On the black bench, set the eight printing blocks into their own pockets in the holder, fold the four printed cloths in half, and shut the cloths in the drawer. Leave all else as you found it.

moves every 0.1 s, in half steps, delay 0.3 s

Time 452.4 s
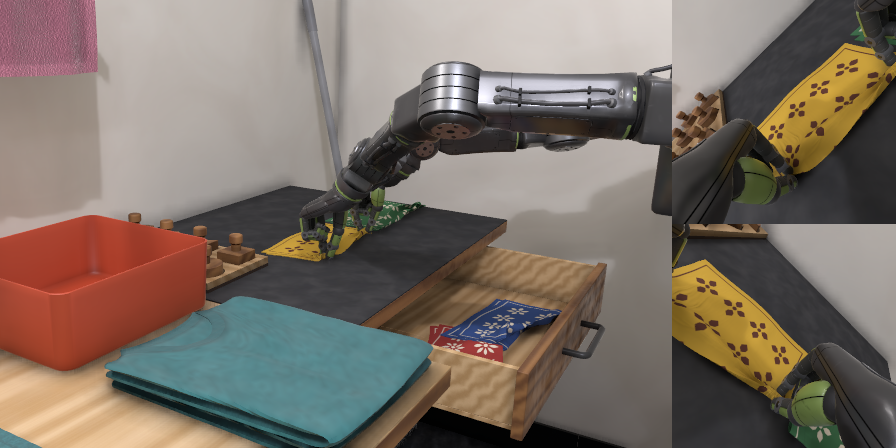C516 R519602621499600501406498534000t516542625i515560626m507543574r490540566l478539559e619546617 L497603576498600501580502440000t515460625i516446626m506456572r490459564l479461557e542522496

Rm500500497r500500497l501501497 Lm500500497l500500498
Rm500500497r500500497 Lm500500497r500499497l500500498
Rt501517493m500500497r500500497l500500498 L504500498t502480492m500500497l500499498
R504498500t501518493i503483494m500500497r500500497l500500498 L504498498i504521491m500500497r500499498
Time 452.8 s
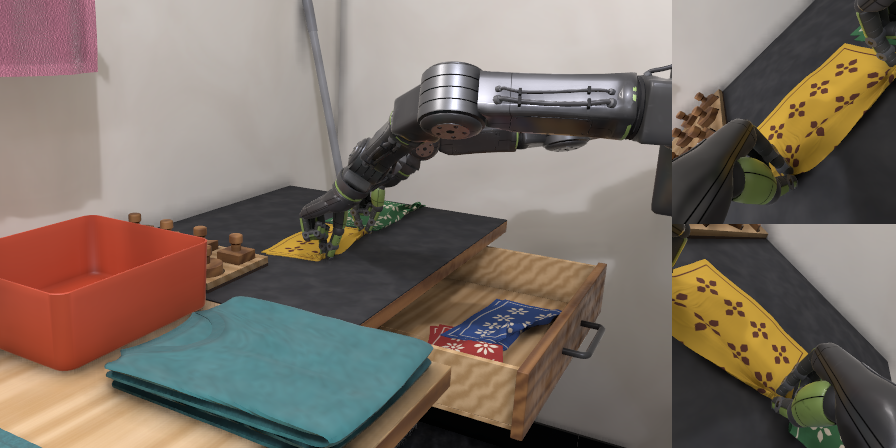C516 R519602621499600501406498534000t516543624i516557625m507544572r490540564l479539558e619546617 L497603576499600501580502440000t515460625i516447626m506456568r490460560l479460555e542522496

R504496500i503483493m500500497r500500497l500500498 L502494498t502479492l500499499
R504492500m500500497l500501498 L502490498m500499498r499499498l500499499
R504486500498500498500i503483493m500500497r500501497l500501498 L502486498498500498500i504522491
R502482500m500500497l500501498 L502482500r499499499l500499499
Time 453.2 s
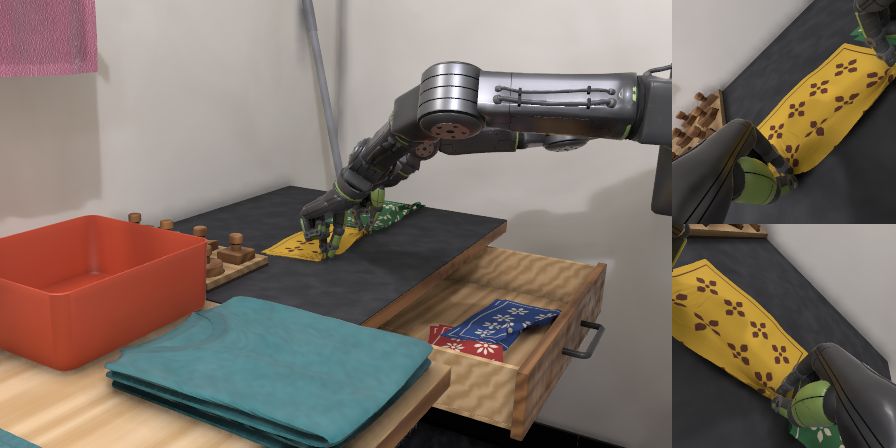C516 R519602621499600501406498534000t516543625i516557625m507544568r490540561l479540555e619546617 L498603576499600501580502439000t515460625i516447626m506456565r490459558l479460552e542522496

R502480498498500498500l500501498 L502478500498500498500
R502478498498500496500m500501498r499501499 L502476500497500496500r500499500
R502474500498498496500 L502476500
R502474500498500498500r500502499 L502478500498500498500
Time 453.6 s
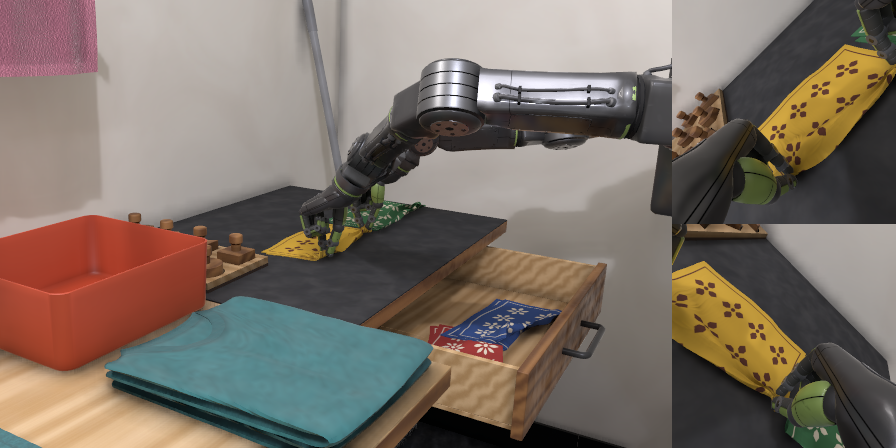C516 R519600621500600500406500534000t516543625i516557625m507544565r490541557l478541552e619545617 L498600576500600500580500440000t515460625i516446626m506455563r490458556l478459551e542520495

R504480500498500498500 L502480500498500498500
R504488498 L502486500
hold
hold
